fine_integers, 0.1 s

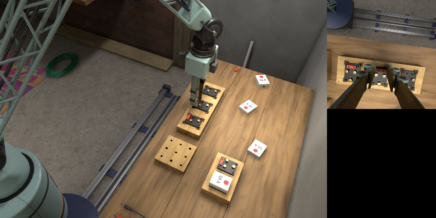R 666 -437 73, 0 0 -100, 100 1 0, 34. Base. Camera -80 -690 886, 58 32 -75, 48 -88 0
66609,-43744,7326,22118,22301,-61,3438,0,0,0

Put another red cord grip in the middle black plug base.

66607,-43744,7567,22130,22301,-52,4245,2,-1,-1
